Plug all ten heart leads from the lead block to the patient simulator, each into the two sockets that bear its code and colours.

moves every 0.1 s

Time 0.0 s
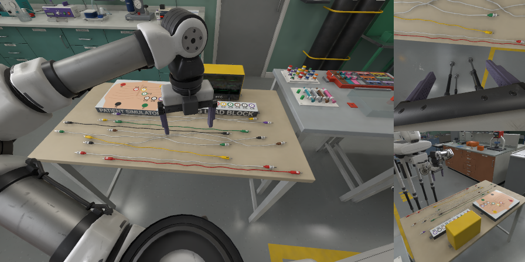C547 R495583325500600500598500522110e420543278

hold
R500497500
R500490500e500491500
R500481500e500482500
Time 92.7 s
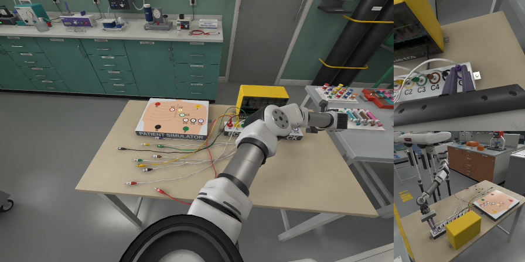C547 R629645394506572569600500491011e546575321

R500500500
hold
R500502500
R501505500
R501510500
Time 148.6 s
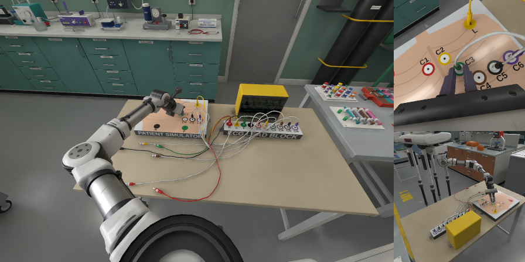C547 R476651418526582551590500455017e429592303

R489467480495504503500
R487461473490508506500e490467492
R487462467484514511500
R488469463480518514500
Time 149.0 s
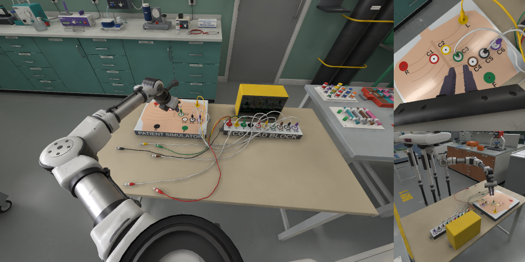C547 R471637408523589539585501447017e425581300

R491479461478520517500
R492489459478520519500e512468511
R494497458479521521500e514471512
R495502459481521522500e514474511
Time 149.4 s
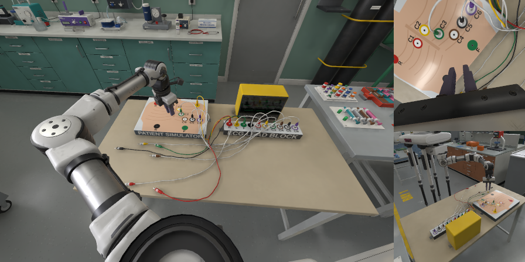C547 R467630392506600507567501426017e429568304

R496505460482521524500
R496506461484521525500
R497509461486521526500
R497512462488521527500e516482510
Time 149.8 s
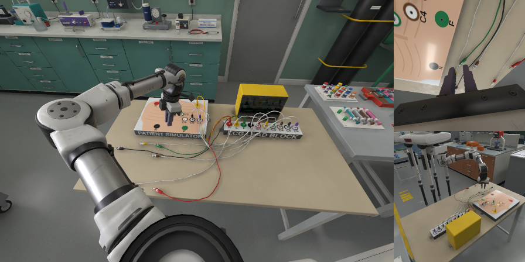C547 R466632376472595488543501410017e434560308

R497516463490521528500
R497520464492521528500
R497526465494520527500
R498531469496518525500
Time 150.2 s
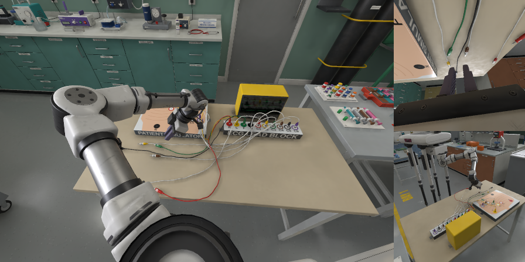C547 R464639362435576491514501401017e441556313

R500534475498516522500
R500532482499513516500e520515518
R500525488500509509500
R500516493500505504500
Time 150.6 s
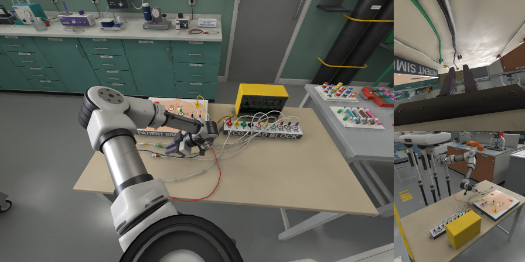C547 R464651354419558504495500400017e448561319

R500508497
hold
hold
hold
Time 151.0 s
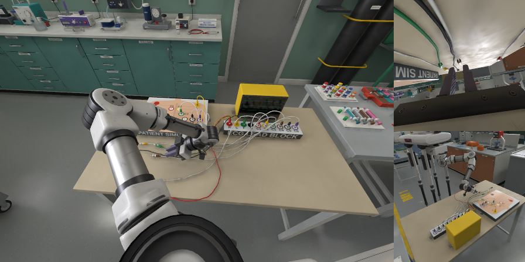C547 R464653353418557506493500400017e448563320

R490501501
R480503502500501500500
R469506504500502500500
R467509504500503500500
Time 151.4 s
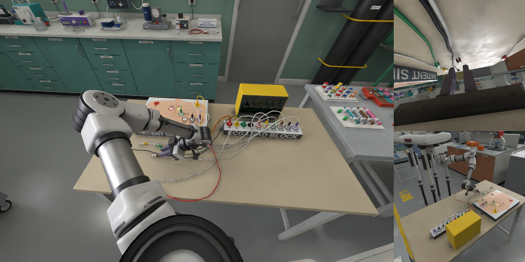C547 R455655354418557507492500400017e445562317

R473513503e489500492
R484516501
R494514501
R498509501500501500483
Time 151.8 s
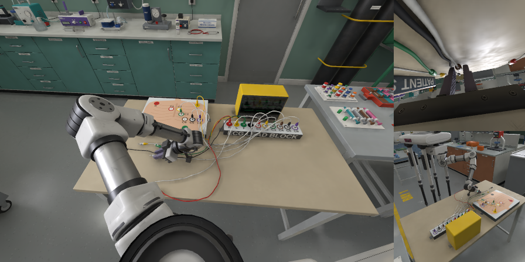C547 R449660354418557508490500400017e441564315

R500504501
R500503500500500499500
hold
hold
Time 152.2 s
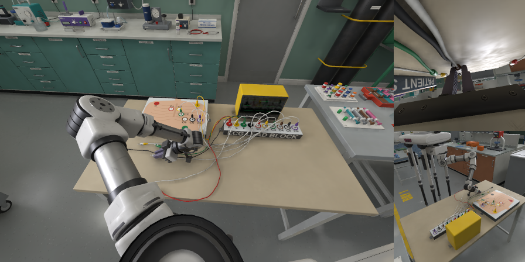C547 R449660355418557509490501401011e441565315

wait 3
R500493500499500498500
R501482501499499496500
R502464504499495490500
R504452506499489484500e484465475
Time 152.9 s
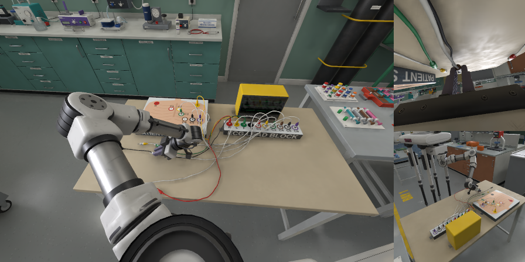C547 R450654355422562506492500400011e439559312

R505445510500484478500e482465470
R507445513501482475500e483473470
R511450519503480473500e484485475
R515457524505479473500e488496484
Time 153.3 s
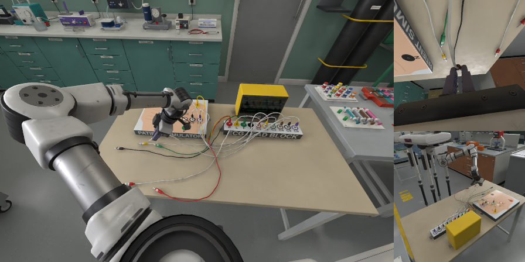C547 R453632360447584491517500401011e432548300

R519469532507479473500e492507494
R522479538509479473500e494515500
R525487541511479473500e495520504
R526492542513478474500e494522503
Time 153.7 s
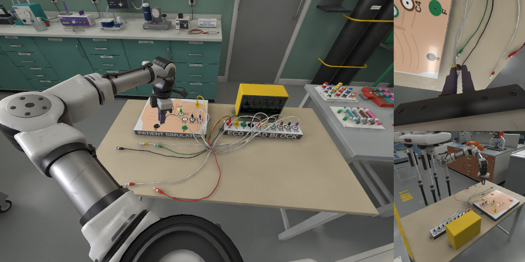C547 R461623375485598492546500411011e429553299

R527495543516478476500e494523502
R527497545517478477500e493524499
R528501546519478478500e494525501
R527507546520478480500e494526500
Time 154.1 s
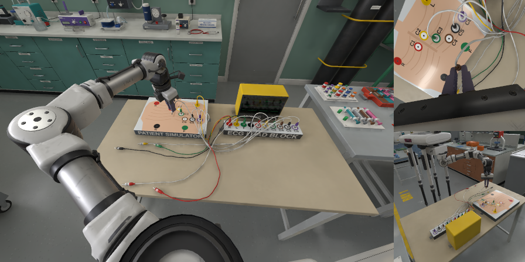C547 R471621390513599511568500426011e427562300

R525521541520479483500e493530498
R521535535520481485500e493533497
R515545523516484489500
R509546513512488493500
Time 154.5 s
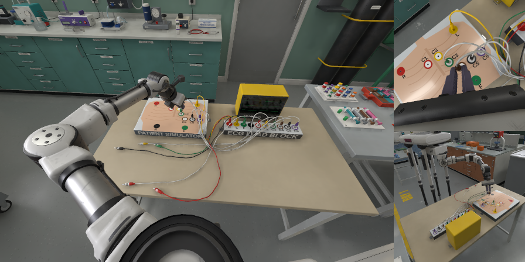C547 R480634407526585545587499450011e425574300

R505538505506493497500
R503527502
R502514500
R501505500
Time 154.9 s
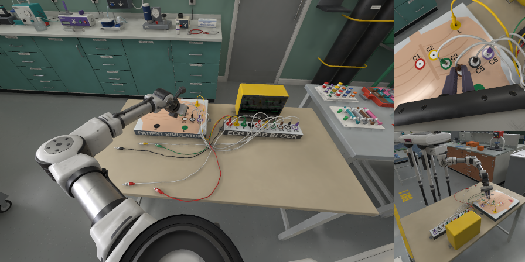C547 R482645408526582551590500456011e425581300

hold
hold
R501504500
R501508500
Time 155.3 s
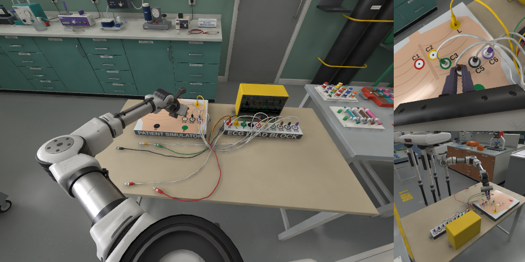C547 R482646408526582551589500455011e425581300

R500512500e501503501
R499515500e501503501
R500518500
R500521500
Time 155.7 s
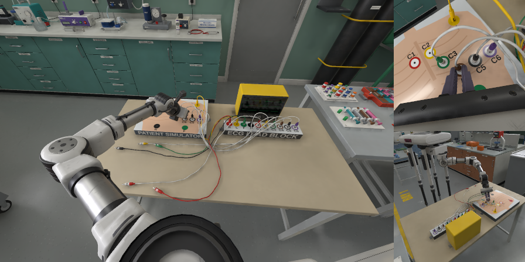C547 R482650408526582551589500455011e425583300

R500520500
hold
R499507500
R500500500
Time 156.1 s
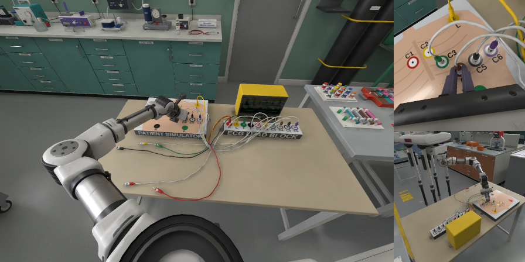C547 R482652409526581553589500455011e425585300

R500498500
hold
hold
R500498500500500500510
R500498500500500500506
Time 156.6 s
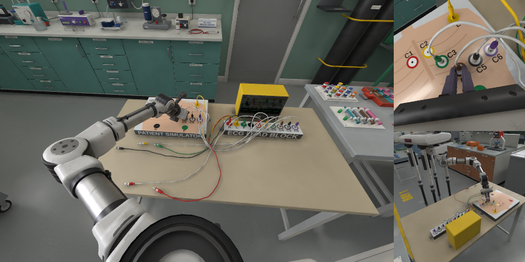C547 R482651408525582551589500455011e426584300

hold
hold
hold
hold
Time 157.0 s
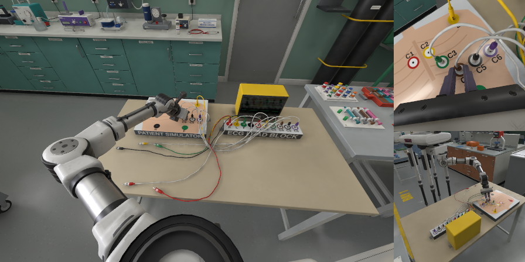C547 R482651408525582551589500455017e426584300

hold
hold
R498496497
R496489493
R493478486498502501500
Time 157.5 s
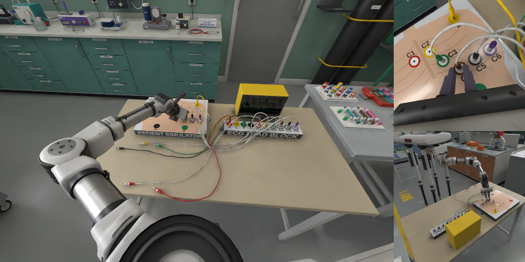C547 R481650407525582551589500455017e424583299

R490467479494506503500
R486462475489512508500e496466494
R486464473483518512500e505460504
R486471472480522516500
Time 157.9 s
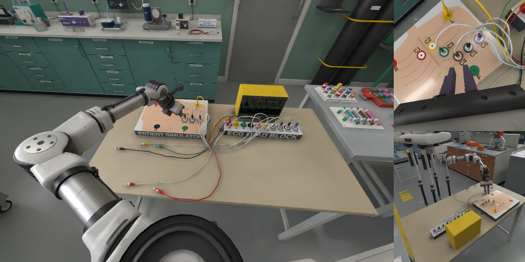C547 R476636398523590536582501443017e423572297

R487479470478524519500
R487485469479525521500
R487492468481525523500
R487501469484524525500e520475515
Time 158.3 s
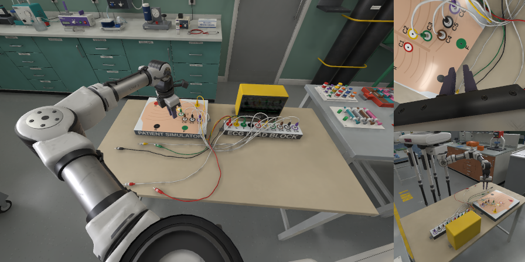C547 R471629386504600503559501419017e429561303

R487509472486524526500e520479515
R489517475487524527500e521485516
R491523478489524527500e521491517
R493529481492524528500e522495518
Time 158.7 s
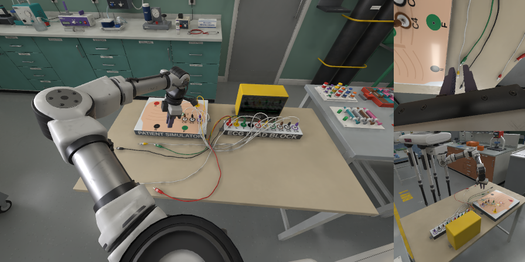C547 R466633376472595491533501406017e437554309

R494533484495524528500e522500519
R496535487498523525500e521505519
R497534489499520521500
R498529491500515515500
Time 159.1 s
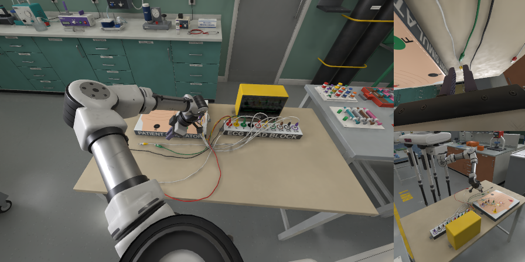C547 R464647370435576502497500400017e445555316

R498522494501510509500
R498514497501506503500
R499507498
hold
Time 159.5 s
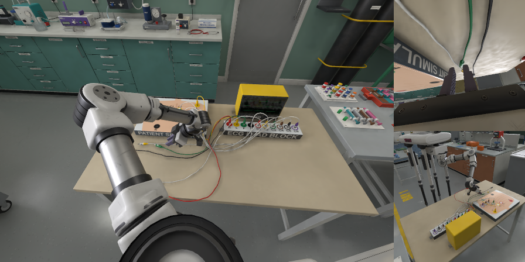C547 R463653368430571509487500401017e447559318

hold
R491501501500505500500e490502493
R481503501500510500500e480505486
R472507501500516500500e473502479
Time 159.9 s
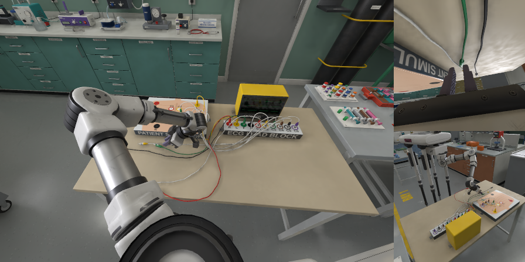C547 R458654368431571515478500402017e443559315

R470510503501518500500e471503476
R475514503501514501500e474513480
R485516502500507500500
R494514501500502500500
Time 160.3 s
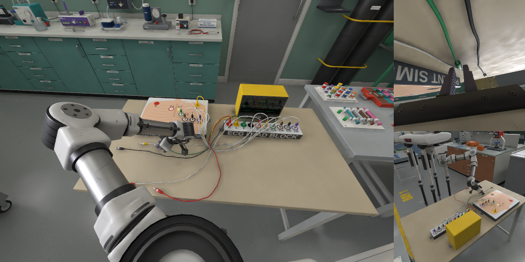C547 R450660369435571526462500407017e433563308

R498509501500500500483
hold
R500502500500500500500
hold
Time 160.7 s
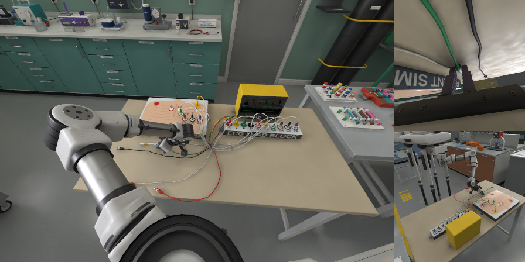C547 R450661369434571527462500407012e433565308

hold
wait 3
R500492500500500499500
R501482501499499496500
R502467502497493490500
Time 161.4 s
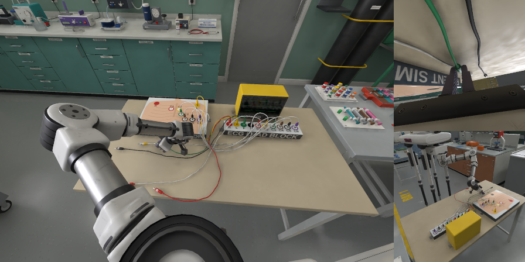C547 R450658369436572526463500407011e432563306

R503459502494486483500
R503455502494480477500
R504456503495477474500e488487480
R507459504497476473500
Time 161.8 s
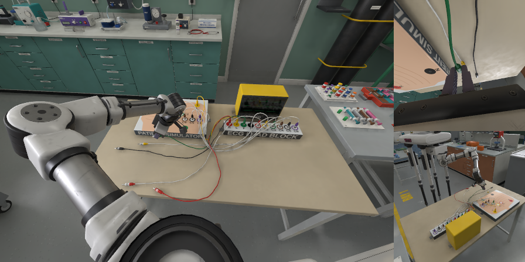C547 R451642370455589507487501401011e428556299

R511461507498475472500
R515466509501475472500
R518471512504475472500e488511487
R523477515507474473500e489512488
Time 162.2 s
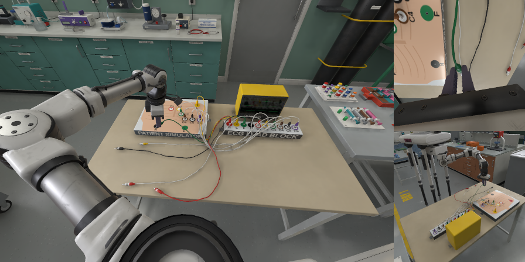C547 R456629373486599498518501402011e423558293

R526482518509474473500e489517489
R529489521511474474500e488522488
R531495522513474475500e487526486
R532502523516474477500e487528484
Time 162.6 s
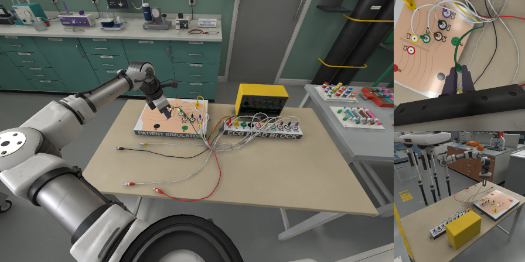C547 R469623382524596517557500417011e419566289

R532510523517474479500e488527483
R528523521519475481500e490531484
R522534517519476484500
R516541510516479488500
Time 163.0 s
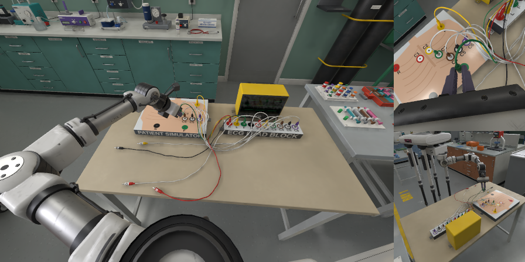C547 R479629390535582546579500439011e415577283

R510540505511484492500
R506533502506491496500
R503524502
R501512501
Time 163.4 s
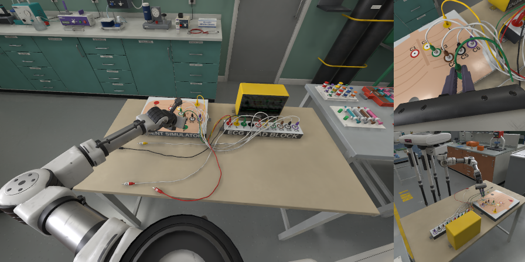C547 R483643392532570563590499456011e414588280

hold
hold
hold
hold
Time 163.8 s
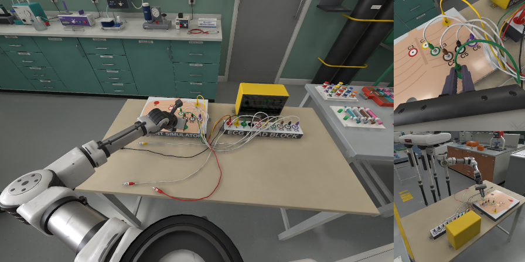C547 R483645392532571563590500456011e415589281

R501505500
R502510500
R502514500
R501515500
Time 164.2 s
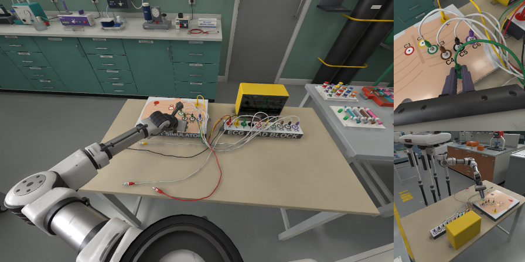C547 R484649392532571563590500455011e415591281

R500518500
R499521500
R499519500
hold
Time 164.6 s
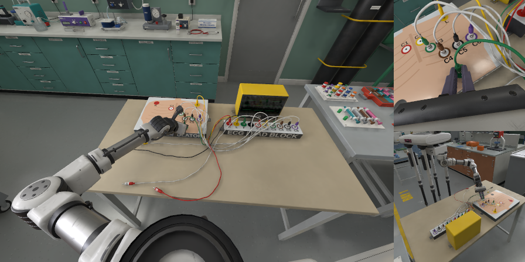C547 R484652393533568565589500455011e415596281

R499508500
R499501500e500490505
R500499500
hold
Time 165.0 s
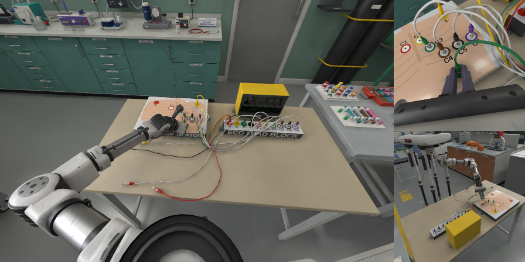C547 R484651392532570564589500455011e415593281

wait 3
R499499500500500500510
R499499500500500500506
hold
hold
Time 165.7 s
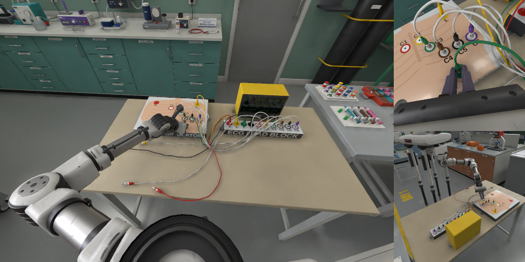C547 R484651392532571563589500455014e415593281

hold
hold
R499497496
R496490490
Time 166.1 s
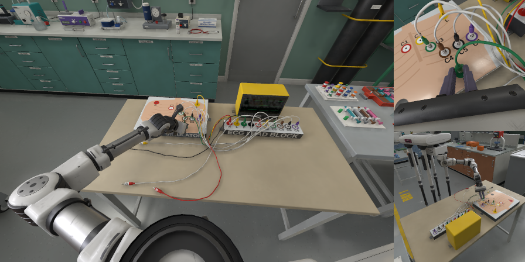C547 R483651391532571563589500455017e415593280

R491480482498502502500
R487471474493506505500
R484467470486510509500
R483467470480516514500
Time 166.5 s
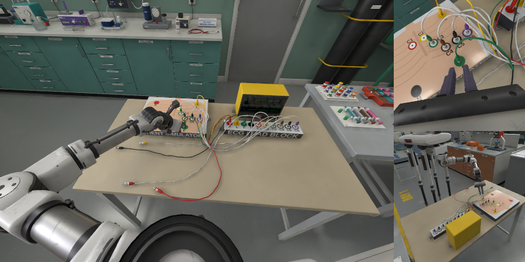C547 R478640382531578554586501450017e412579276

R481472474476520517500
R478477478475522520500
R473485483476522522500
R468492488478522524500e523467532
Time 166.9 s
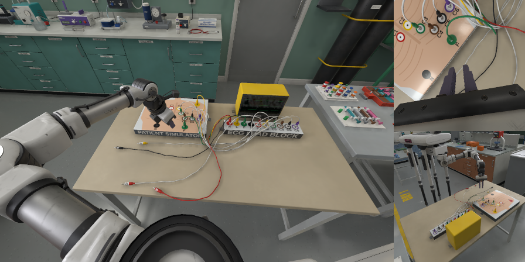C547 R469630373518597518569501427017e417562283

R466500494480521526500
R466506498482521528500
R469514500484522529500
R471520501486522530500e529491534
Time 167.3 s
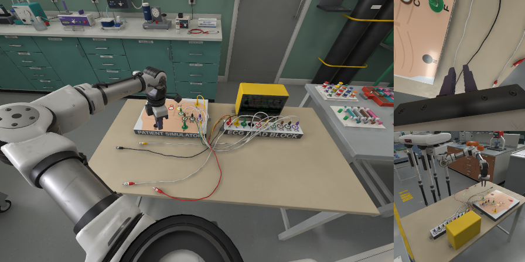C547 R455632371484598492544501410017e427554296

R474526502489522531500e528496532
R477530502492521531500e527501530
R481533501494520529500
R484533501496518525500
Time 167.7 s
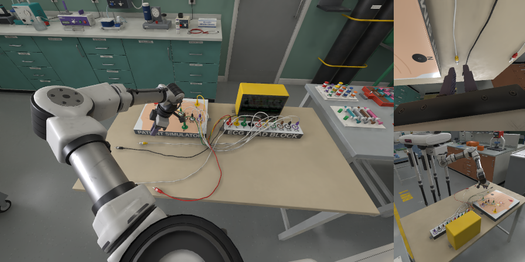C547 R445642372443582491516500401017e437554308

R488529501498514518500e507522514
R492523501500510510500e498522505
R495514500501506504500e495515500
R498506500
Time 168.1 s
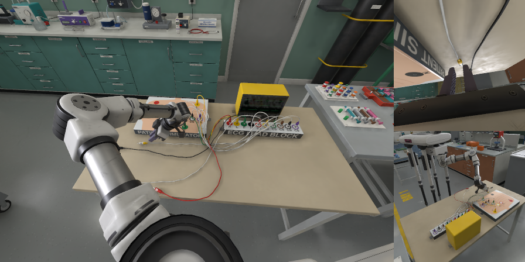C547 R442651372429571499501500400017e438561311

hold
hold
hold
R491502500500499500500
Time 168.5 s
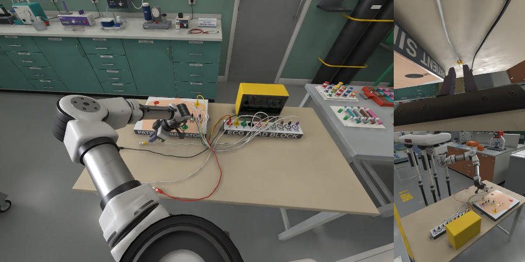C547 R442652372429571500500500400017e438561311

R482504500500498500500
R473508499499497500500
R472512499500497500500
R478515500500498500500
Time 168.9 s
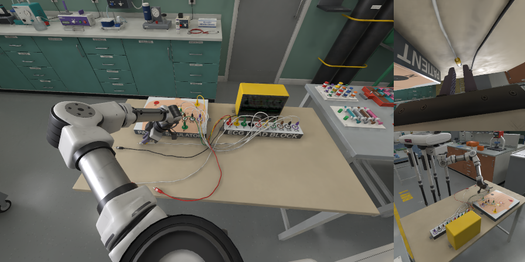C547 R431655372429571497504500400017e435564309

R488516500e498509500
R496511500e501505502
R499507500500500500483e502501502
Re500501500
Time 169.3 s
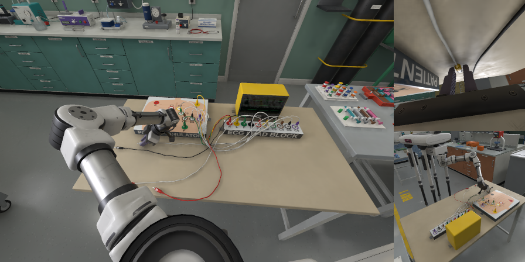C547 R429660372429571497504500400017e434566309

R500501500
hold
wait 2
R501491501500500499500
R502479503500499497500
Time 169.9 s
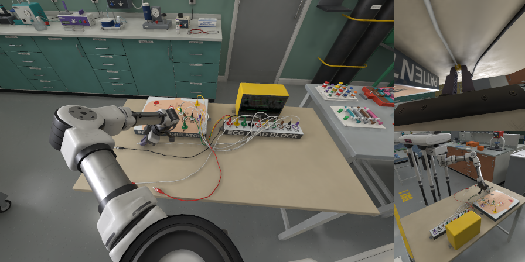C547 R430659372430571497504500400011e434566309

R503462506501495491500
R506451509502491484500e492475485
R510446514503486478500e493477485
R514447519504484475500e496485490
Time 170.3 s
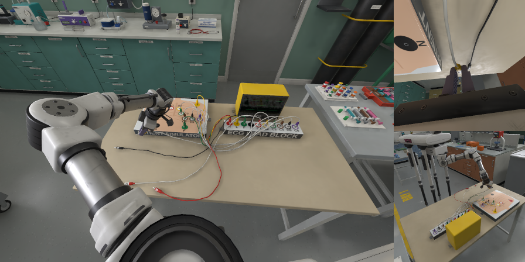C547 R432641375445583492516501401011e431557304

R520456527506483473500e499497498
R525465534508482473500
R529474538510481473500
R530478540511481474500
